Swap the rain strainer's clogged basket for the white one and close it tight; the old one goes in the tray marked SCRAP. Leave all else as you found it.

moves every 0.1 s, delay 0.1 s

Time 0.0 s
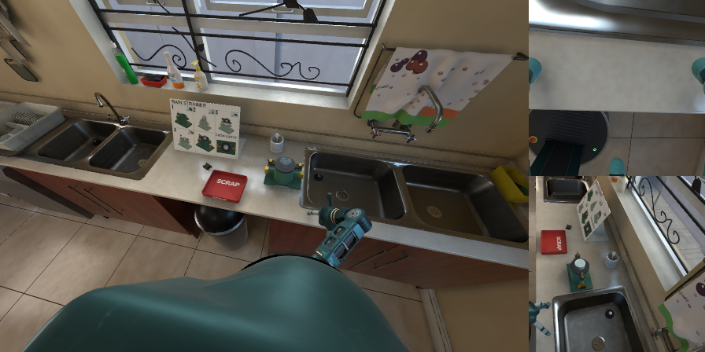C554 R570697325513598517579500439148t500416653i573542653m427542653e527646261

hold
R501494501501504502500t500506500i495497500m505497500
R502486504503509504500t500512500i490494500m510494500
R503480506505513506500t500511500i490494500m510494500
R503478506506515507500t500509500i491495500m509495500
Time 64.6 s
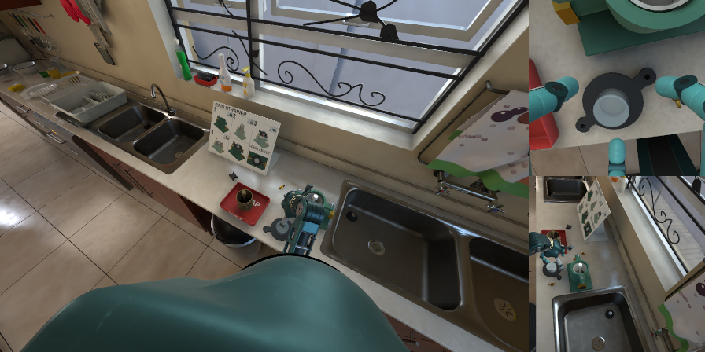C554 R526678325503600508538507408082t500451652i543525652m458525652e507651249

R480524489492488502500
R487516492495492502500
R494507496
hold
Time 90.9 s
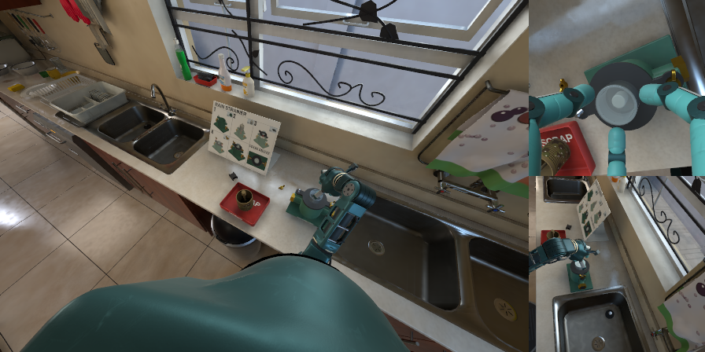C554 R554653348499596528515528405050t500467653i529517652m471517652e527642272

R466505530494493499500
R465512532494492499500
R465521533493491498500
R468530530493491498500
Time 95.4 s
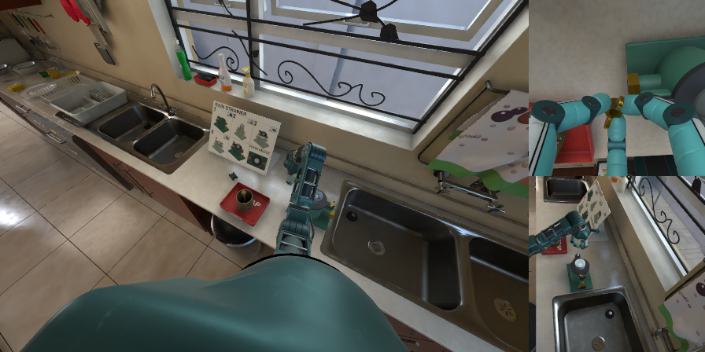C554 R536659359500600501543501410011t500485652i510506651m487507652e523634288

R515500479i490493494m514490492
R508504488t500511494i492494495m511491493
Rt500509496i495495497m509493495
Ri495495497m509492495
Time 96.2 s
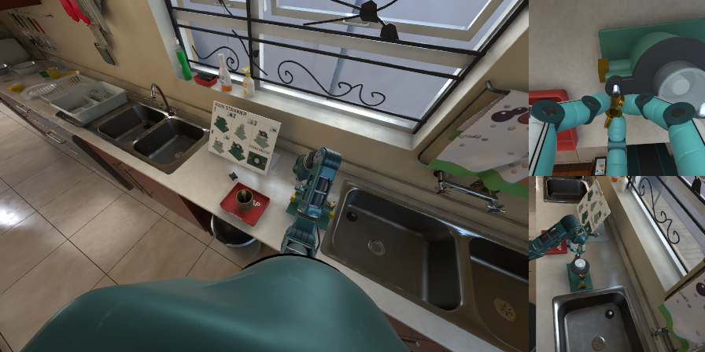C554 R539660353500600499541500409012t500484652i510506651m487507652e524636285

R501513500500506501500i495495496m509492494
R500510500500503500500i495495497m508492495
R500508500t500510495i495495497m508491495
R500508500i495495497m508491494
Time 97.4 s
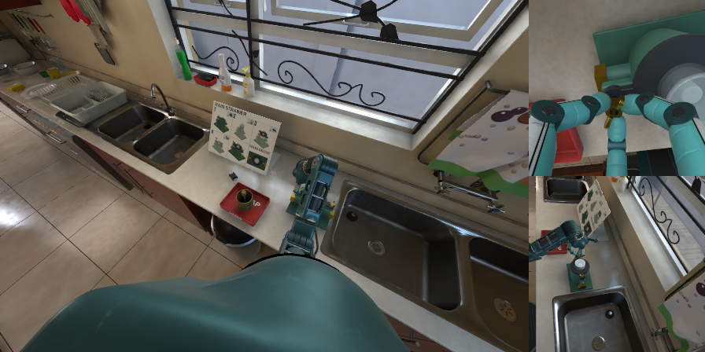C554 R540667353498600500534500406013t500483652i511506651m487508652e523638283

Rt500498500i502501500m498501500
Rt500498500i502501500
Rt500494500i506504500m495503500
Rt500489500i511507501m488507500
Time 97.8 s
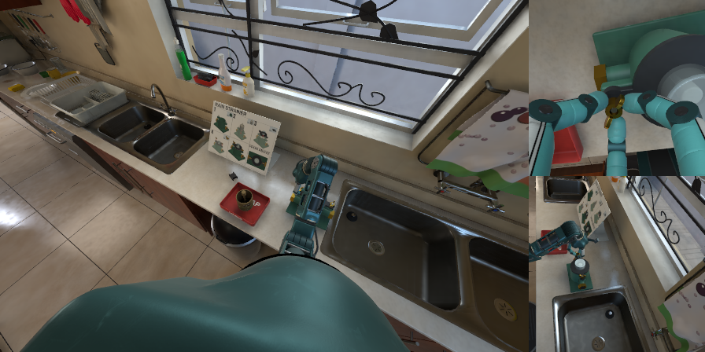C554 R540667353498600500534500406020t500480653i514508651m484509652e523638283

R500498500t500487500i514508501m484509500
R500490500500499500500m490506501
R499482499500498498500i510506501
R497484499501494494500i507504501
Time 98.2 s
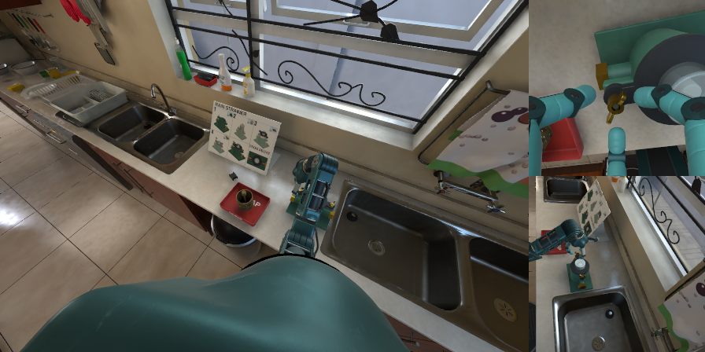C554 R539662353500600500536500407050t500467653i528516652m471517653e523637284

R495491499501490490500i502501500
R494498499501487488500
R493501499501487487500
R494503499501487487500
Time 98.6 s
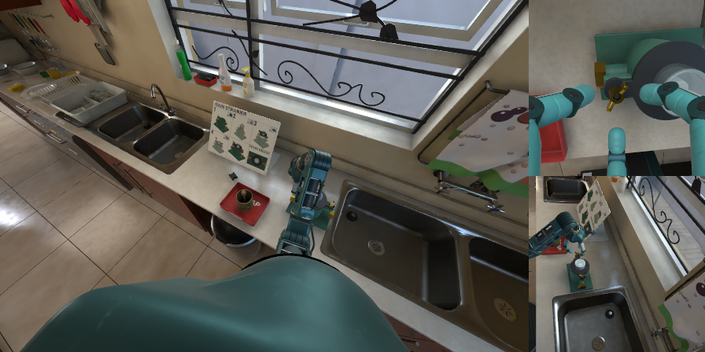C554 R537661353518598503552493415051t500467653i529517652m471517653e519638283

R495503499501487488500
R496504499501488488500
R497506498501488488500
R497505499501488488500
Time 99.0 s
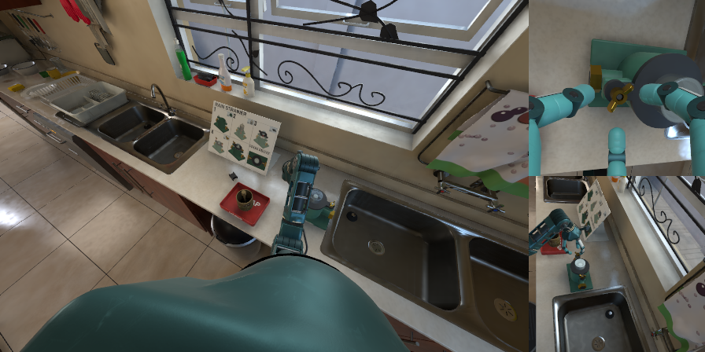C554 R536663352534594509565484426051t500467653i529517652m471517653e514641280

R497504499500489489500
R498503500500494493500
R499502500500498498500
hold
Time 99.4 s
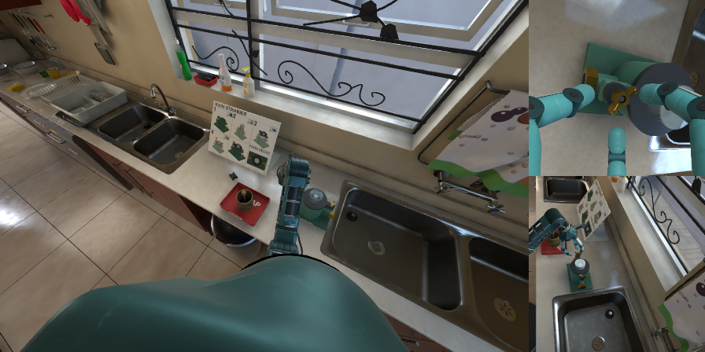C554 R536664352541590512569478431051t500467653i529517652m471517653e512642278

hold
hold
hold
R493504506
R487509510
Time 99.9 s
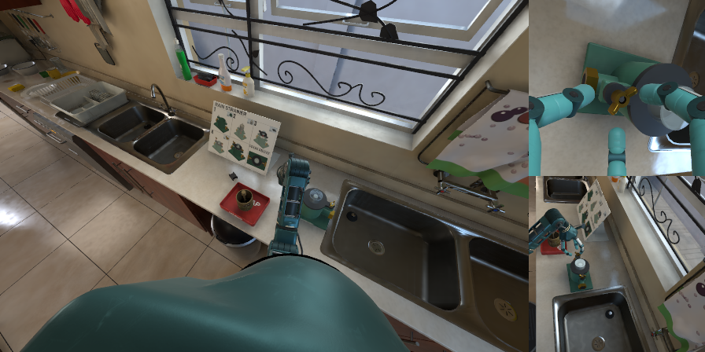C554 R535664353540591512569479431051t500467653i529517652m471517653e512642279

R489515509
R496517503
R503512497
R507504493
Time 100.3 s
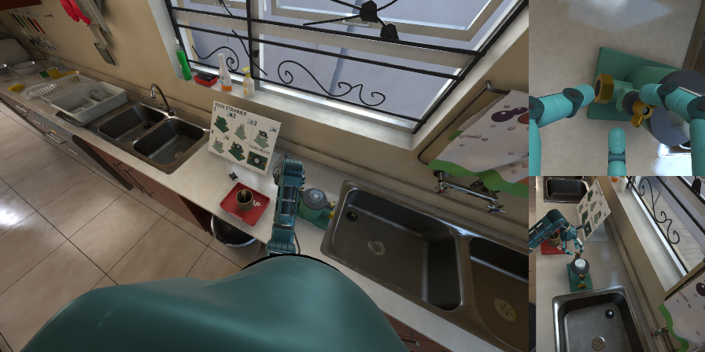C554 R532670355540591512569478431051t500467653i529517652m471517653e511643277

R508500491
R507500488
R504500486
R501500485
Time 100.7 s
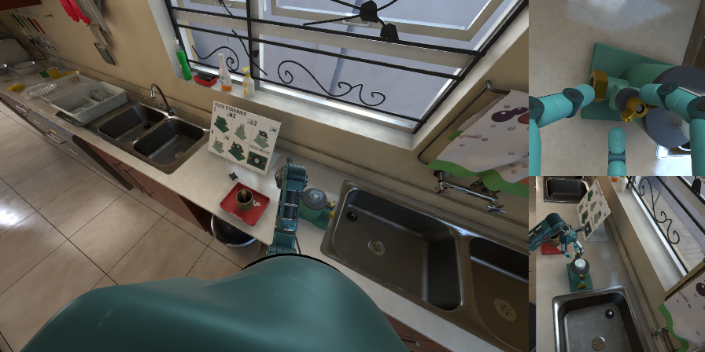C554 R535670351540591513569479431051t500467653i530517653m471517653e511644274

R497500486
R493500488i498499500
R490500492i497498500
R488500496i496498499
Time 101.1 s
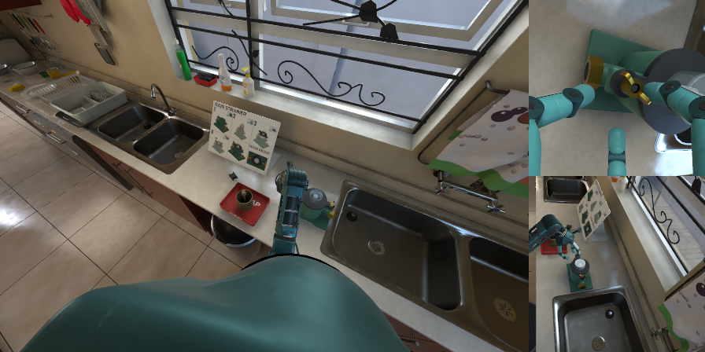C554 R533670347540591512569479431053t500467653i532518653m471517653e510646271

R488500501i495497499
R488500505i494496498
R490500509i493496498
R490500513i492496498
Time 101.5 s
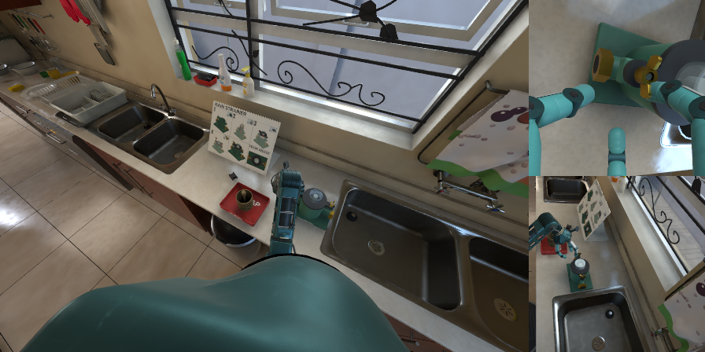C553 R529671348540591511568478430051t500467653i530517653m471517653e508646272

R494500517
R498501518
R503500516i499499500
R507500512i502501501
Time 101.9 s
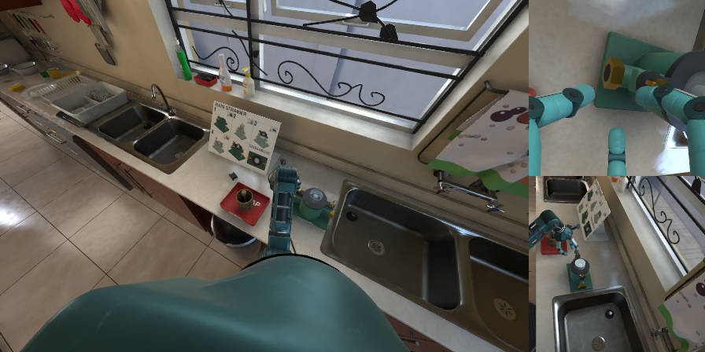C554 R528671353541591512569478430046t500467653i524514651m471517653e509644275

R511500507i504502501
R513500503i505503501
R513501500i506503502
R512501496i507504502
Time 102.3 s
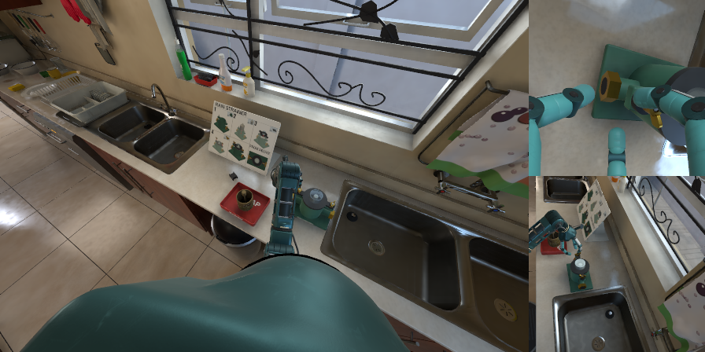C554 R532670355540591512569479431046t500467653i524514651m471517653e511643277

R511501492i508504502
R510501487i508504502
R506500484
R502499484
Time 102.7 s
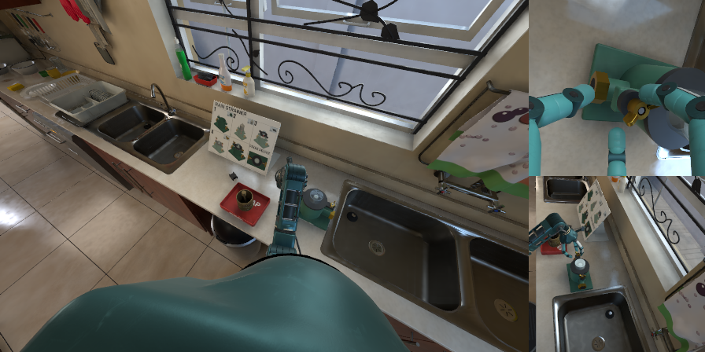C554 R535671352540591512569479431052t500467653i531518653m471517653e511644274

R497500486i501501500
R493501489i499499499
R490500493i497498499
R489500496i496497498
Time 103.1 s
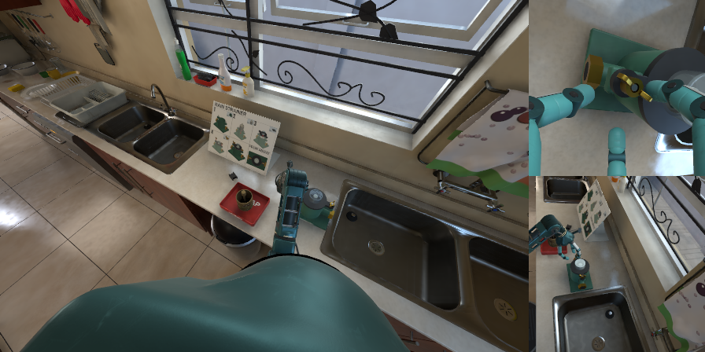C554 R533671347540591512569479431055t500467653i535520654m471517653e510646270

R489500500i494497498
R488500504i493496498
R489500508i493496498
R490499512i492495498
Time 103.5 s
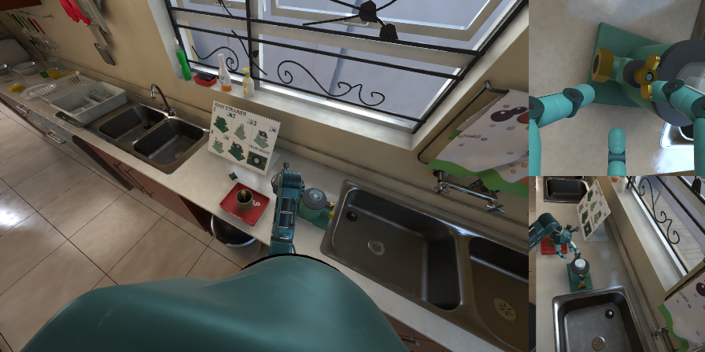C553 R529671348540591511568478430053t500467653i532519653m471517653e508646272

R493499517i493496499
R497500520i495497499
R502501517i498499500
R506501513
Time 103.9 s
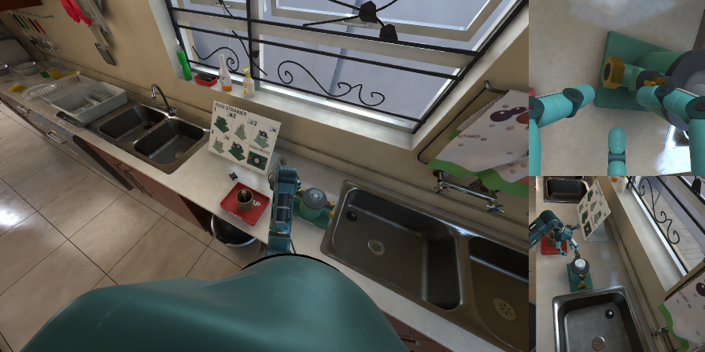C554 R528671353541591512568478430047t500467653i524514651m471517653e509644275

R510500508i503502502
R512500504i504502502
R513500500i505503502
R513501496i506504502
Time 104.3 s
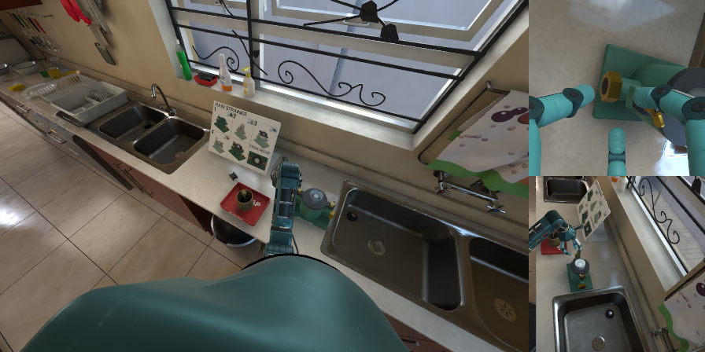C554 R532671355541591512569479431047t500467653i524514651m471517653e510643277

R511501493i507504502
R510501489i508504502
Ri506503501
R503500494
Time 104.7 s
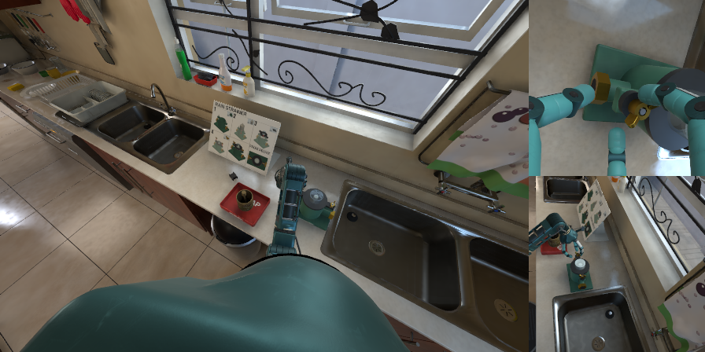C554 R535671352540591512569479431051t500467653i530518653m471517653e511644275

R500500497
R499500499
Ri500500499
R500500499i499499499
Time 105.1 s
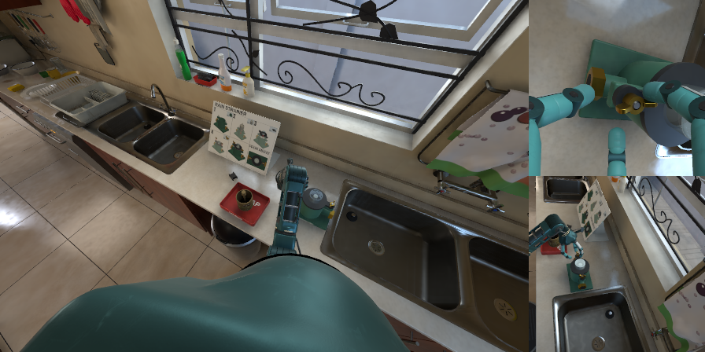C554 R535671352540591512569479431053t500467653i533519654m471517653e511644275

R501499493i498499499
R500499488i497498499
R497500487
R494500489i496498499
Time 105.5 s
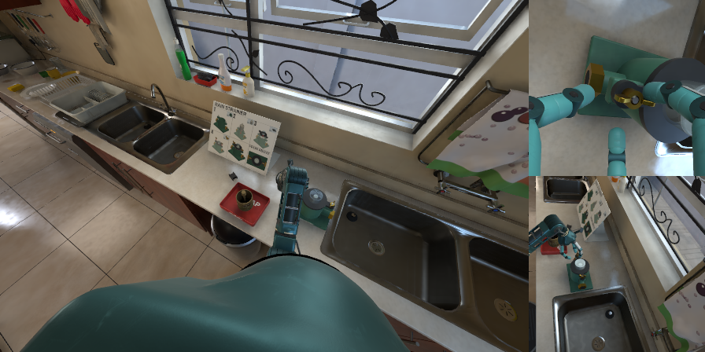C554 R535671348540591512569479431053t500467653i532519653m471517653e511645272

R492500492i495497499
R490500495
R488500499i494497499
R487500503
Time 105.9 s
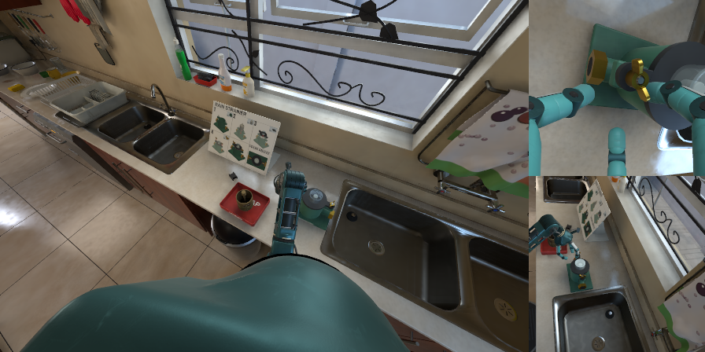C554 R532671347540591512569479431053t500467653i532518653m471517653e509646270

R489500508i493496499
R490500512
R493500516i494497499
R497501517i497498499
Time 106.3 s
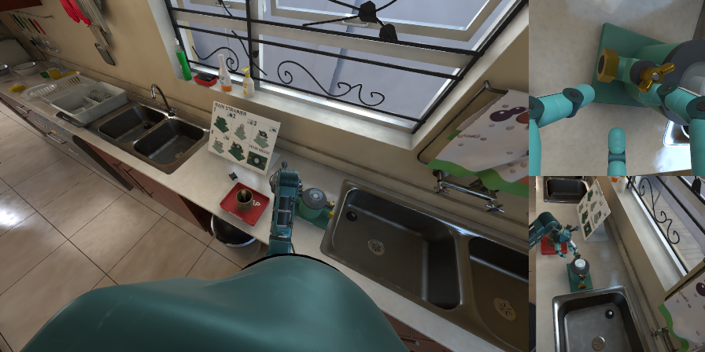C553 R528671351540591512568479430049t500467653i527515652m471517653e508645274

R502500516
R506500513i501501500
R509500509i503502501
R512500505i505503501
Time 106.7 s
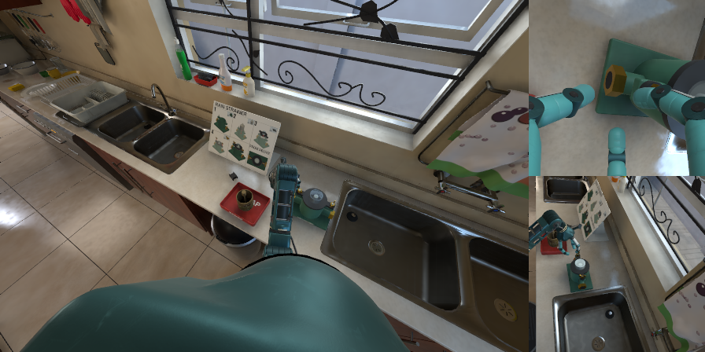C554 R529671354541591512569478430046t500467653i523513651m471517653e510643276

R513500501i506503502
R513500498i507504502
R512501493i508505502
R511501489i508505502
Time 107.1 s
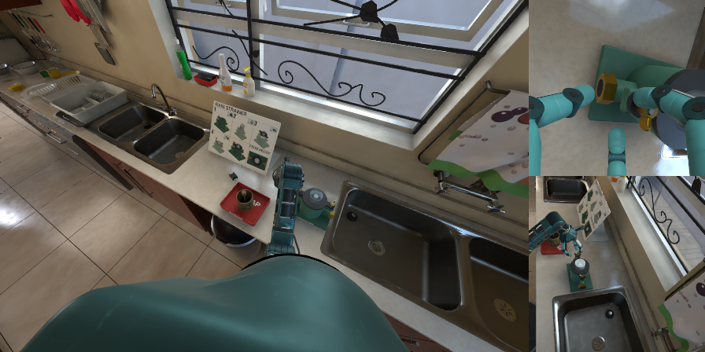C554 R534671354540591513569479431048t500467653i526515652m471517653e511643276

R508501485i508504502
R504499484
R499500485
R494500488i499500500
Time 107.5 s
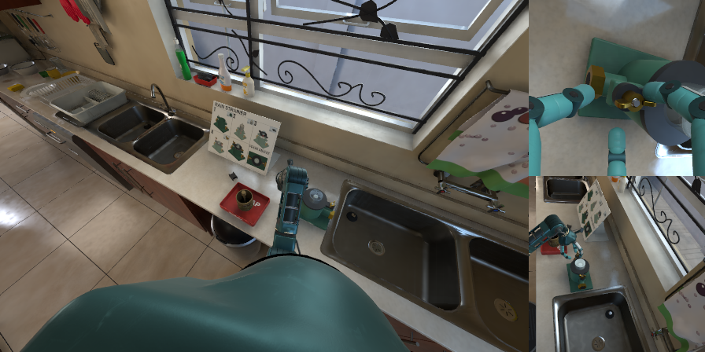C554 R535671349540591512569479431054t500467653i534520654m471517653e511645272

R491500492i497498499
R489500495i495497499
R488500499i494497498
R488500503i493496498
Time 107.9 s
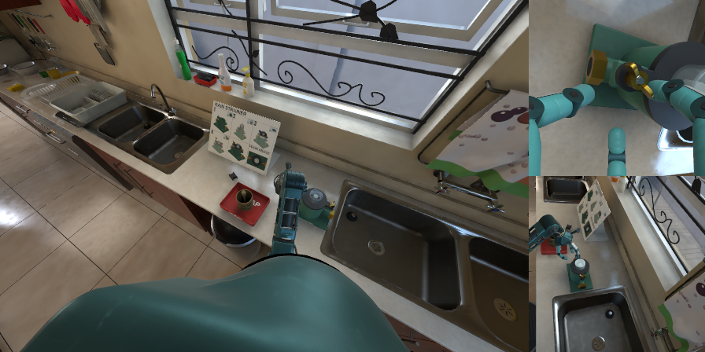C554 R532671346540591512569479431055t500467653i534520654m471517653e509646270

R489500507i493496498
R490500511i493496498
R493500515
R496500519i494497499
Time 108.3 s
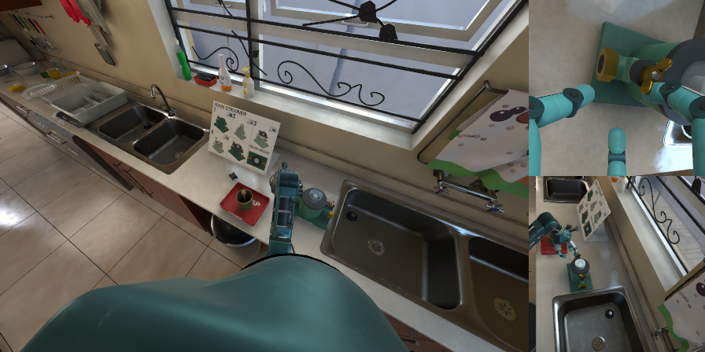C553 R528671349541591511568478430051t500467653i529517652m471517653e508645273

R500501518i498499500
R504501515
R508500510i502501501
R512500505i503502501
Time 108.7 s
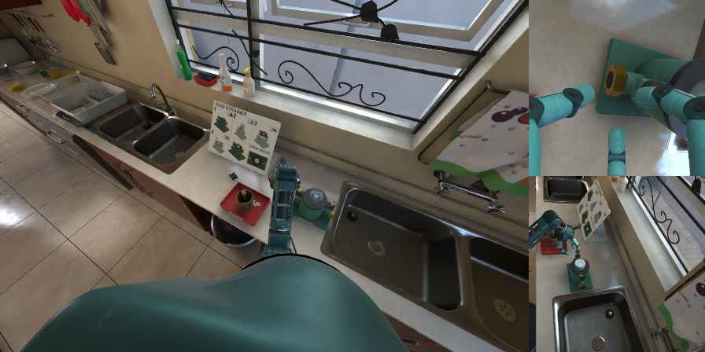C554 R529672354541591512569478430047t500467653i524514651m471517653e509643276

R514500501i505503502
R513500499i506503502
R508500499i507504502
Ri507504502
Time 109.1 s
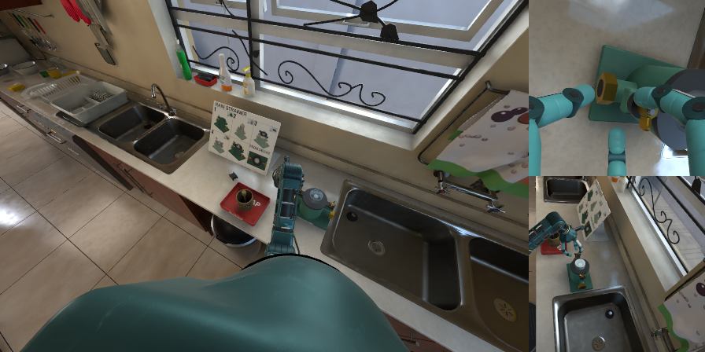C554 R533671355540591512569479431048t500467653i526515652m471517653e511643277

Ri507504502
hold
hold
R504500495i504502500
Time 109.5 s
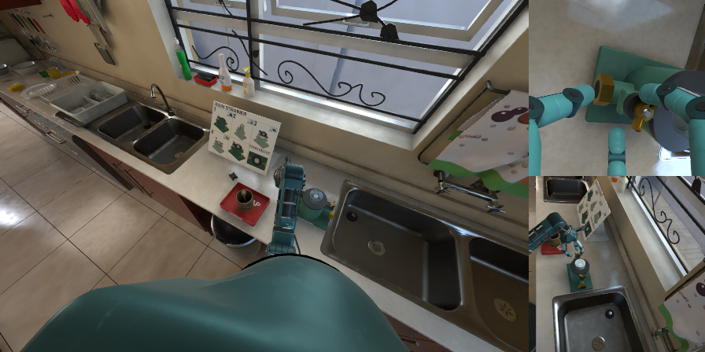C554 R533671355540591512569479431051t500467653i530517653m471517653e511643277

R507499492i503502500
R506491493500500501500
R504482497499499502500i502501500
R504482499497496506500
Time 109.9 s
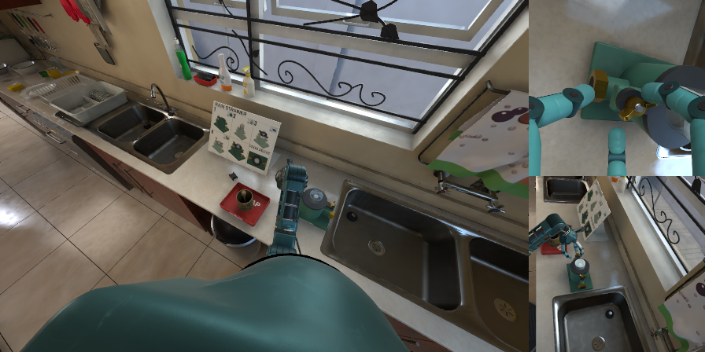C554 R535669352540591512570479431053t500467653i532519653m471517653e512643277

R505488500495494511500i498499499
R506492502494493514500i497498499
R507494503494492514500
R507495503494492514500
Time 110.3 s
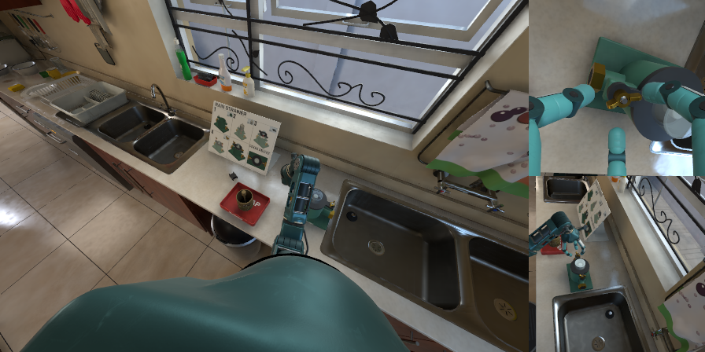C554 R537664353521597508579487440051t500467653i530517652m471517653e519638284

R507495502493492514500
R506495501494493513500
R505496501495494511500
R503498501497496507500
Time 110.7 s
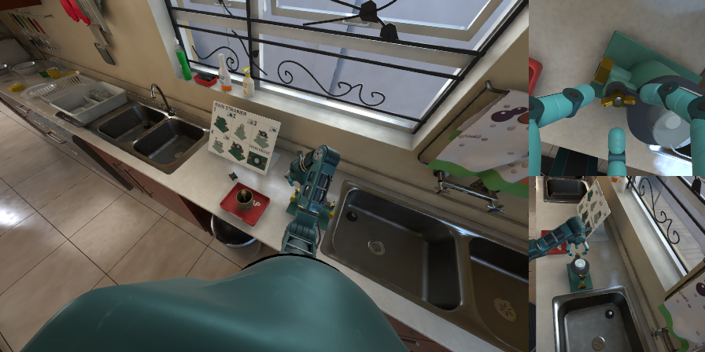C554 R539662353504600502586497449051t500467653i530517652m471517653e527632290

R501499500
hold
hold
R500505501t500505500i496498500m505497500
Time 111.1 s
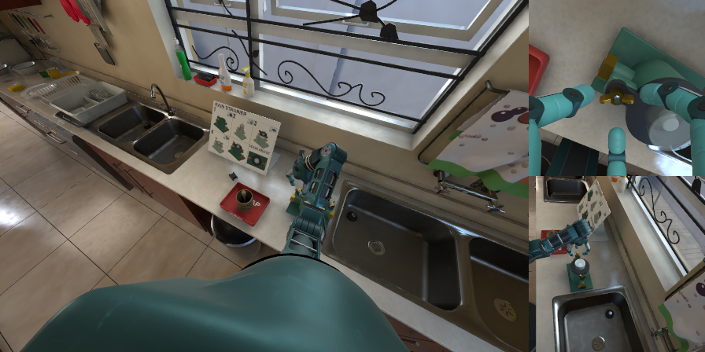C554 R539662353500600500587500451051t500467653i530517652m471517653e528631290

R500511501
R500514501t500505500i496498500m505497500
R500512501t500505500i496498500m505497500
R500507500t500505500i496498500m505497500
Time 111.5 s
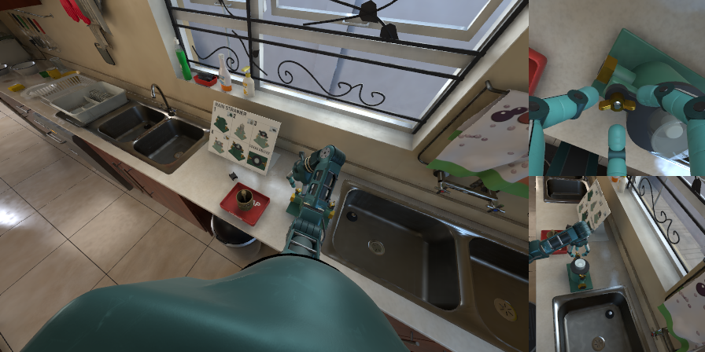C554 R539667354500600500587500451039t500473653i525515652m477514653e527632289

Rt500505500i496498500m505497500
R500500500t500505500i496498500m505497500
Rt500505500i496498500m505497500
Rt500505500i496498500m505497499
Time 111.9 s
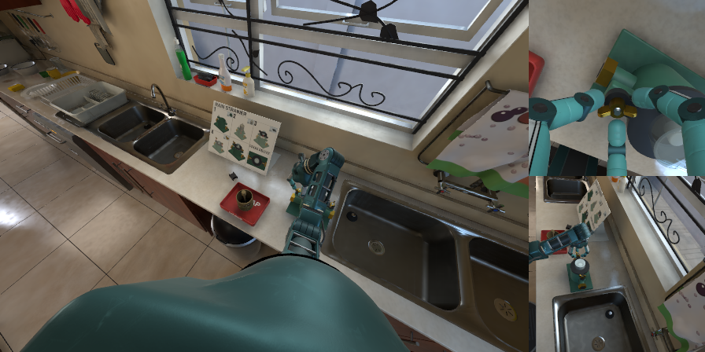C554 R539668354500600500587500451026t500480653i521512652m483510653e527632289

Rt500505500i496498500m505497499
Rt500505500i496498500m505497500
Rt500505500i496498500m501500500
Rt500500499i496498500
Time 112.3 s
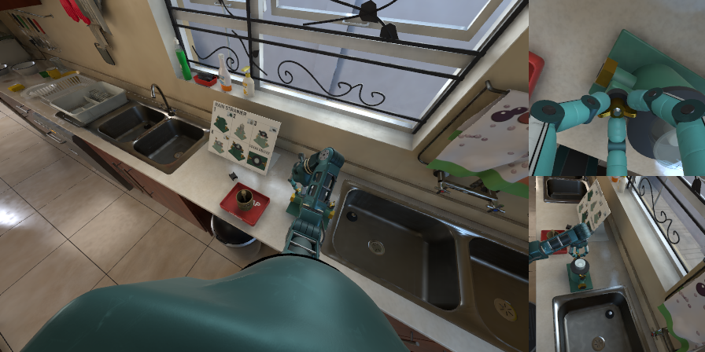C554 R539668354500600500587500451018t500484653i517510652m486508653e527632289

Rt500499499i496498500m500500499
Ri496498500
Ri495497500
R500500500500502500500
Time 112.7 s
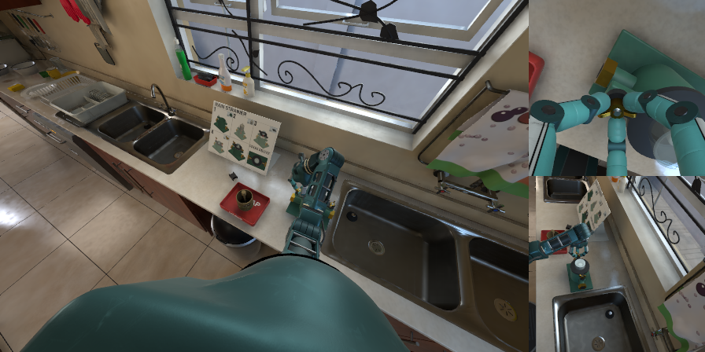C554 R539668354500600500587500451017t500483652i513508653m485509653e527632289

R500500500500512500500i494497499
R500500499500525500500t500504498i492495495m507496496
R499500499500534500500t500515493i480488486m520488488
R499500498500539500500t500523487i470483475m531482477
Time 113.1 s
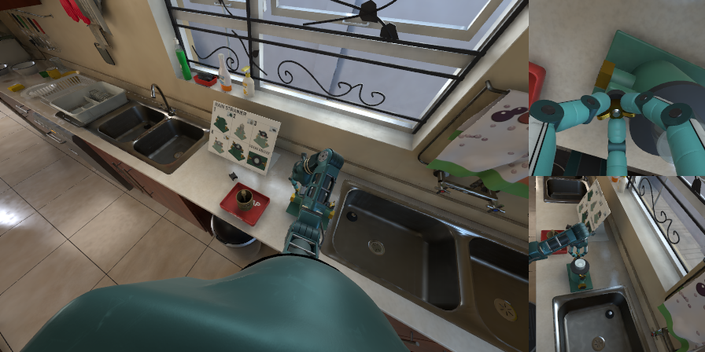C554 R539668354500600500568500427012t500487651i511506653m485509652e525635286

R499500498500539500500t500523486i468481472m534481474
R499499498500536500500t500520487m534481473
R499499497500532500500i469483474
R498499497501528500500m535480473
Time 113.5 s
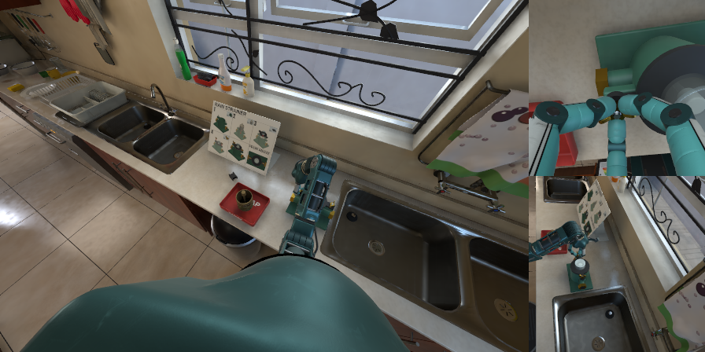C554 R540668354500600500523500403009t500490649i509505651m485509652e521639282

R498499497500522500500i470483474m534481474
R497499498500518500500
R497499498500515500500t500517489i470484475m534481474
R497499498500511500500i470484475m535481474
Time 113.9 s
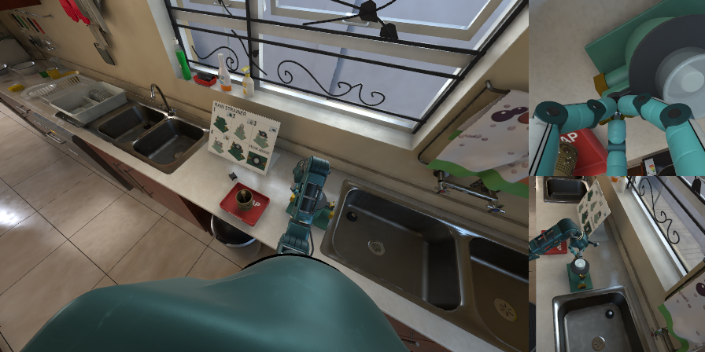C554 R540668354500600500499500400008t500491649i509505651m484509652e518640280

R497499498500507500500t500516490i470484475m535481473
Ri470485475m535481473
R496499498i470485475m535481473
Ri469485475m536481473
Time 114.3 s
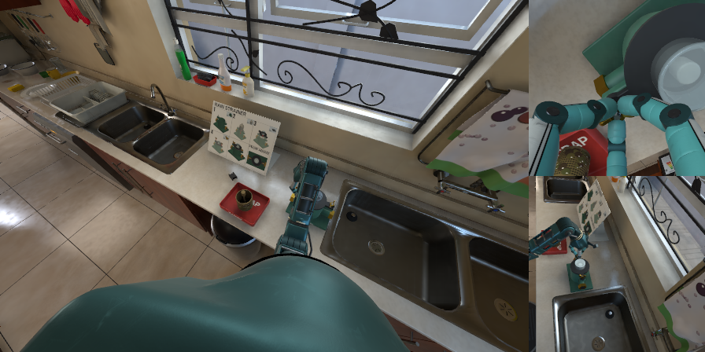C554 R540668354500600500491500400008t500491648i509505651m484509653e518640280

Rt500512493i476489482m528485481
Rt500504498i491496495m511494495
R496498498t500499500i501500500m500500501
Rt500499500m499500500
Rt500498499i501500499m499501499
Rt500498500i501500499m499501499
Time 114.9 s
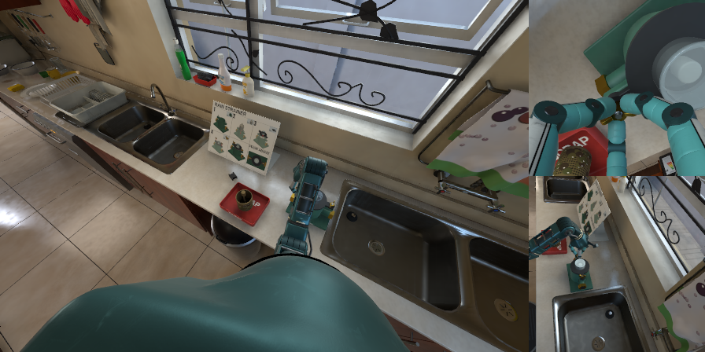C554 R540667354500600501491501400014t500489648i512507652m482510653e518640280

R497499496499500500500t500493501i505503499m496502499
Rt500485503i514508499m492505500
R498497496t500481503i520512499m489506500
R500486495499499500500i521512500m492504500
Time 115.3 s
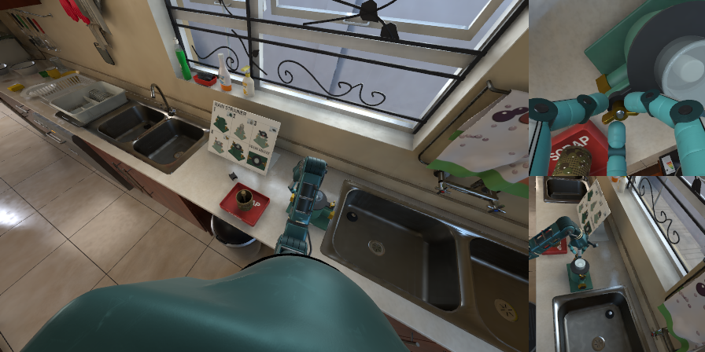C554 R539667354500600500491500400033t500475651i518510650m475514653e518640280

R506476492499497500500t500492502i521512501
R516472488500491500500t500497501i517510501
R523476486500485500500i501500501
R528483486500482500500i493496501
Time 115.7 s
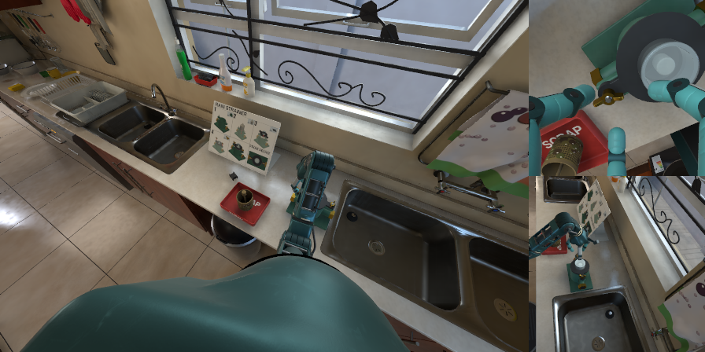C553 R545657351500600500504500400057t500467653i538522651m471517653e523637284

R529489486500481500500
R529493485499481500500
R529496484499481500500i497498500
R530498483500482501500
